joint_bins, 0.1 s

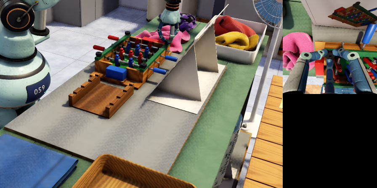R joints -49 50 59 -7 66 167, 403 494 107, -1 0 -100, -42 -91 0, 18, tips 0 -15 146, 14 9 146, -17 9 146. Torso joints 230. Base. Camera 885 -962 726, -32 79 -52, 91 41 6

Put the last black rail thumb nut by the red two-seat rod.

128 128 128 128 128 126 6 128 121 132 138 132 134 118 134 135 128 128 128 128
